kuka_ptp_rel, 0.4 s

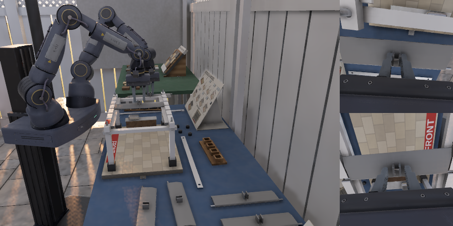R joints -51 45 -23 90 -1 59 106, 435 41 1032, 0 1 -100, -95 -30 0, 34. L joints 19 22 12 109 -32 51 -59, 419 297 986, 0 0 -100, -95 -32 0, 17. Torso joints 576. Base. Camera 827 -1153 1428, -19 92 -35, 98 19 -2

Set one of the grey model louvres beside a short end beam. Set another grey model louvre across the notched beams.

R: PTP_REL {A1 6.37, A2 -5.22, A3 0.25, A4 1.22, A5 -3.34, A6 2.01, A7 -13.08}
L: PTP_REL {A1 -8.04, A2 -9.09, A3 4.36, A4 1.42, A5 4.97, A6 10.64, A7 10.73}
L: GRIP(0.0)
